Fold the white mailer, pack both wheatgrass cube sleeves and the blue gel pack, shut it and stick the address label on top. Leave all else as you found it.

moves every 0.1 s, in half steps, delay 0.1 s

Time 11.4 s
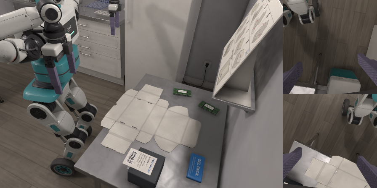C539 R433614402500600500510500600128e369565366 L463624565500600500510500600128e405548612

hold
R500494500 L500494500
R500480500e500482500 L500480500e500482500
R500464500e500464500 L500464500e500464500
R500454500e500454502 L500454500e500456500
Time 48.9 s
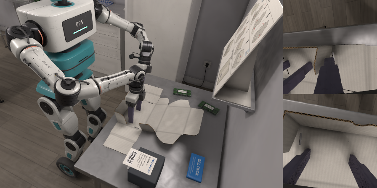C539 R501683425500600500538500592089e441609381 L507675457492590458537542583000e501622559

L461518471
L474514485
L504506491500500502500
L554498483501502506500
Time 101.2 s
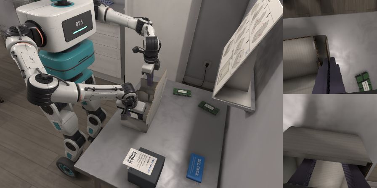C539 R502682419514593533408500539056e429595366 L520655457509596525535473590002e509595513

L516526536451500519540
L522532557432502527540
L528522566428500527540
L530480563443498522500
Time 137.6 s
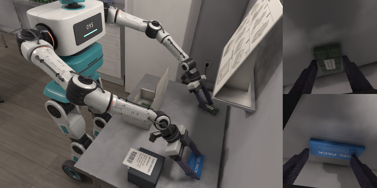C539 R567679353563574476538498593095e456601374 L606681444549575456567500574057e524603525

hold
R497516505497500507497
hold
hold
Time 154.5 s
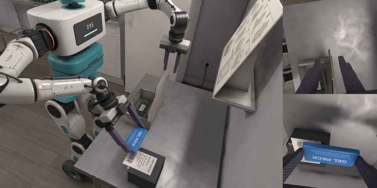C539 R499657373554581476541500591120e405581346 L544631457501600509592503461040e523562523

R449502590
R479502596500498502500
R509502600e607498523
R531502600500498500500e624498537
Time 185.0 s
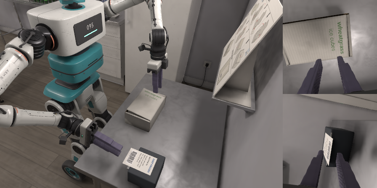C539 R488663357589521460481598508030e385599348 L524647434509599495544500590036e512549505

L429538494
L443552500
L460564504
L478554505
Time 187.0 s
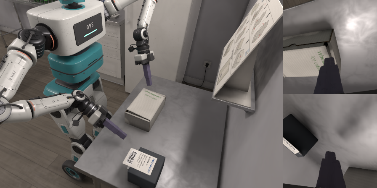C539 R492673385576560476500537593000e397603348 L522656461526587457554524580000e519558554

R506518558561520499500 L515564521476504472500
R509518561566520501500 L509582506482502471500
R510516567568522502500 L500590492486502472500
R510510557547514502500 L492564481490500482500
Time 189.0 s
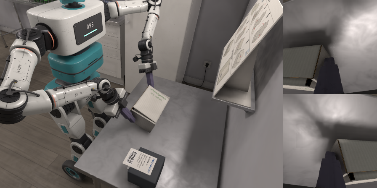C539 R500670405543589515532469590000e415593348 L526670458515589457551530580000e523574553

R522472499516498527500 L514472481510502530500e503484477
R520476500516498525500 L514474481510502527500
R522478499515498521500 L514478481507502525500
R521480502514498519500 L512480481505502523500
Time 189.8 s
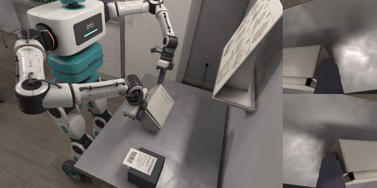C539 R507663402511594531543467584000e431590353 L533663455482594472540533586000e526575542

hold
L496496489496500501500
hold
L496496489
R500500510500500490500 L492500491494500493500
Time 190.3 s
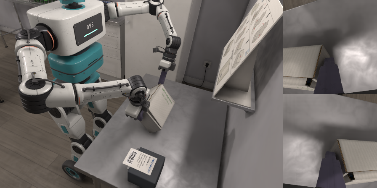C539 R507662401509594532544467584000e431590353 L533662454481594473540533586000e526575541

R495504513494500483500 L485504495489500486500
R485512517490498471500 L478512501484500475500e491478535
R480518521486498462500 L472518504480502465500e489472533
R476520521486498460500 L470520504480502463500
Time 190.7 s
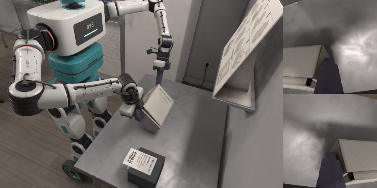C539 R504666403527594522538468587000e422590350 L530666456499594465546532583000e524571548

R479520519486498464500 L472520502481502467500e494508532
R483522518487498466500 L471522500482502471500e499546533
R485524517486498464500 L473524499479504470500e497578544
R486524519486498464500e477520499 L475526499479504468500e491600545
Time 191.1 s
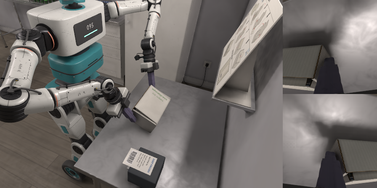C539 R500671405551586511530471591000e412595348 L525671458522585453554529579000e523579556

R488524519489496466500e462556504 L479524498481502469500e483604536
R492522518489496468500 L485522495482502471500
R493520514490496471500 L486518493484504475500
R497512513493496477500 L488514492488504482500
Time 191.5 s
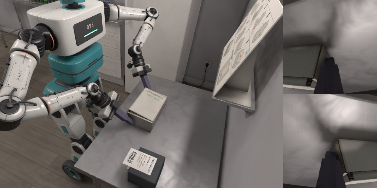C539 R497677406569573502523476594000e405606349 L523677460541572444560524576000e520599562

R498506509497496486500 L491508496490504490500
R495504503501496494500 L494504501
R490500492 L501500512498504500500
R485494479 L507494525500502500500
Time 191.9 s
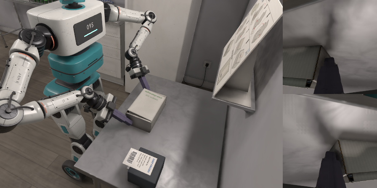C539 R496678406573568502520475595000e401608349 L523677461544568441562525574000e518602566

R489490478 L514466526504500507500
R496494489 L512432518510500518500e501420522
L505414505516500525536e511400502
L494420491520498528500e517404472
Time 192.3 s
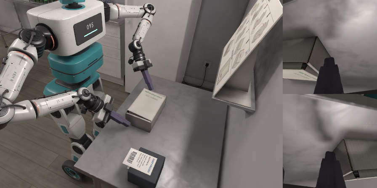C539 R494676403573568502520475595000e398606348 L525665465536576445559527576000e517587570

L487432476525496530500
L477456450534494526500e542438387
L464482424542492524500e545456333
R500502498 L453496412544490524500e530470310
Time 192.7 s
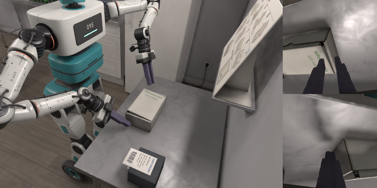C539 R494676403573568502520475595000e398606348 L520655455521592467551518584036e525573546

L451498410543490522500e503478309
L447516415534492517500
L453538424523494512500
L472546453
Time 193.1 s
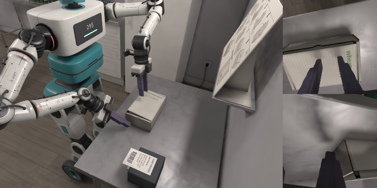C539 R494676403573568502520475595000e398606348 L509658436510599495544500590036e523573510

L490540484
L500524500498500500500
hold
hold
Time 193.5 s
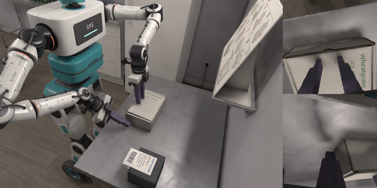C539 R494676403573568502520475595000e397606348 L508664434509600495544500590036e522576507

hold
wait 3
R498502500
L500502500
hold
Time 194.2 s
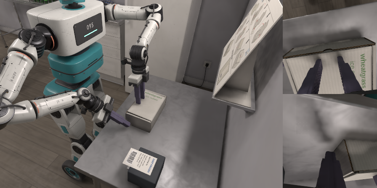C539 R494676403573568502520475595000e397606348 L508664434509599495544500590036e522576507

hold
R495494468469490498530 L500512500
R493488438436480499500 L500520500
R493484428426476499500 L500514500
R491482428426476499500e495488497 L502500500
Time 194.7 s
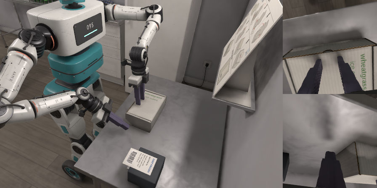C539 R493675396574567492512498599000e397605348 L508666434509599495544500590036e522578506

R491482426426476497500e494488499 L512468499
R493480428426476497500 L528434498
R491480430426478499500 L549428500
R492480432426478499500 L568440502e502474520
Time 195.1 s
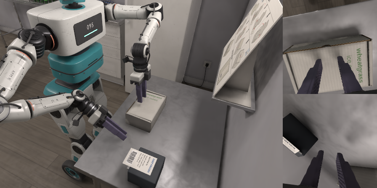C539 R491670378579553469493558581030e393602348 L512657434509599495544500590036e522573509

R494480434426476499500 L578450504e501480516
R492478434426476499500 L583454505e501484514
R491478437428476497500 L583458505
R492480442432478498500 L577460504500498498500
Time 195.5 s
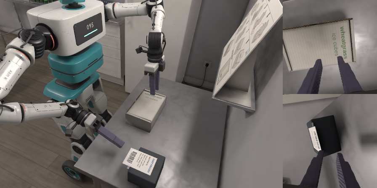C539 R489666363586532460482592535030e387600348 L529646435508600495544501590036e523569513

R495488466457488499500 L548476504
hold
R502498500
hold
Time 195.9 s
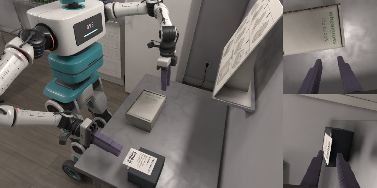C539 R488664357589521460481598508030e386600348 L538641435509599495543501590036e523569513

L500500500
hold
R513500493
R538504484500498500500
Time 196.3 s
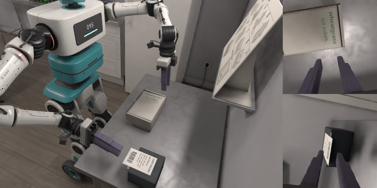C539 R489664357589521460481598508030e386600348 L538641435509599495543500590036e523569513

R547504480500498500486
R539502482
R525502491
R509500496
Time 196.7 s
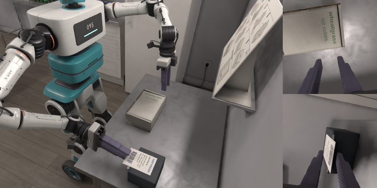C539 R497664353590520460481598508030e390601348 L538641435509599495543500590036e523569513

hold
hold
R500500500500500500484
hold
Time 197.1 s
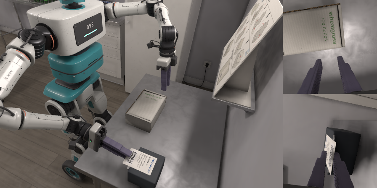C539 R498664353589520460481598508000e391601348 L538641435509599495543500590036e523569513

hold
hold
R500494500
R500482500
R498460500e485476497
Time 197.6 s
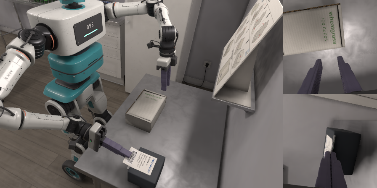C539 R498663353589521460481598508000e390600348 L538641435509599495543500590036e523569513

R496444503
R496448503
R498474500
hold
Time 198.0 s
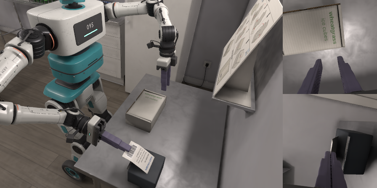C539 R497653353589521460481598508000e385595347 L538641435509599495543500590036e523569513

hold
hold
R498486539503500505500
R498474580504502511500
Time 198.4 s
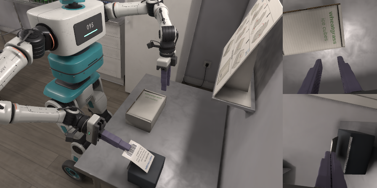C539 R497653353589521460481598508000e385595347 L538641435509599495543500590036e523569513

R502470596504502511500
R506476595504500511500
R510482594504500511500e588518502
R516488595504502509500e612526509
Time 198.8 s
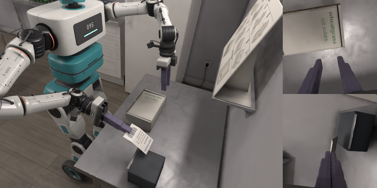C539 R498647375587531461472595513000e399598347 L538641435509599495543500590036e523569513

R520494596504502509500e621534522
R522498597506502509500e622540536
R526498597504500507500e620538548
R526500595504500507500e615534560
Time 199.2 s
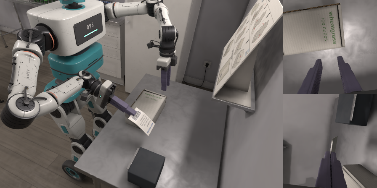C539 R502645394584537461466593516000e420604351 L538641435509599495543500590036e523569513

R526500595504502507500
R526500597504500507500
R526500597504500507500
R523502589504500507500e570522581 L497502496
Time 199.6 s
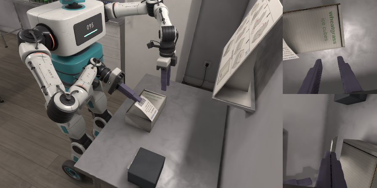C539 R508645417581544462460590519000e448614371 L538641435509599495543500590036e523569513

R512516555e537514551 L488516480
R500532520 L476532462
R491542504502500500500 L469538451
R485540505 L469538451
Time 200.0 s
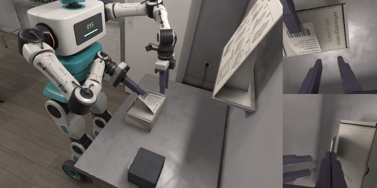C539 R510650427580547462458588520000e452618379 L534646430509599495543500590036e521572506

R483538508 L471540457
R485536507 L474544463
R489534506 L480554474e490524470
R493526504 L485558487e494524481
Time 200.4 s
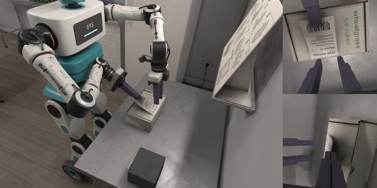C539 R507659429580547462458588520000e450623380 L528656421509599495543500590036e518577497

R495514503 L493546495e499522494
R498504500 L498530500e500512500
L500516502e502510498
L500508500e500504500
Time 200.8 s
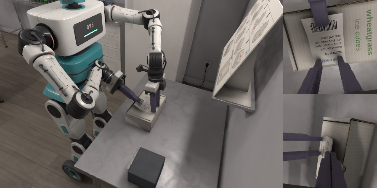C539 R506661429580547462458588520000e450624380 L527665420509599495543500590036e518581496

Le500500500
hold
hold
hold
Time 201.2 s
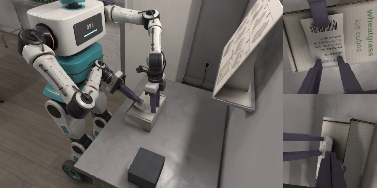C539 R506661429580547462458588520000e450624380 L526665420509599495543500590036e518581496

R500502500500500500518
hold
R500500500
hold
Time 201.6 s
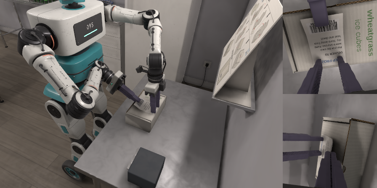C539 R506661429580547462458588520000e450624380 L526665420509599495543500590036e518581496

hold
hold
R498500500500500502500
R483494508504500511500
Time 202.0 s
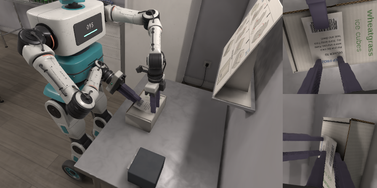C539 R506661429580547462458588520018e450624380 L526665420509599495543500590036e518581496

R468488515510500520540e508488500
R467476507522508526540e529446492
R471464496529516529540e533424483
R473458479532522524540e510434469 L496500503
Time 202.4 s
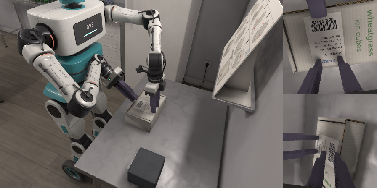C539 R500657431570563466446578532024e454614378 L526665420509599495543500590036e518581496

R477458448534532515540e480436445 L487490507
R480458423534542507540e458430425 L474484512
R480460414534544505540e440420421 L466492515
R480460414534544505540e424416422 L470508514
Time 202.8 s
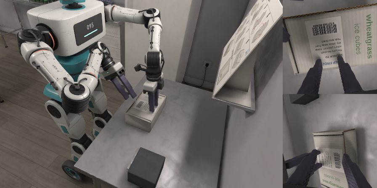C539 R495648419554578469451560564058e446599363 L523663422510599495543500590036e519578499

R480460416534544505540e412434431 L483516508
R481460418533544503540 L491510504
R483460418533544503540 L485494507
R482458416534544505527 L478486511
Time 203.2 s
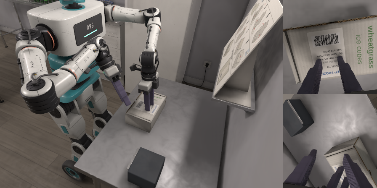C539 R491640402544586473473541587073e430590353 L519665423510599495543500590036e519579499

R481458418534542505500 L470494514
R484466432527536502500 L470506514
R493482465515520501500 L483514508
R500496490 L493512504
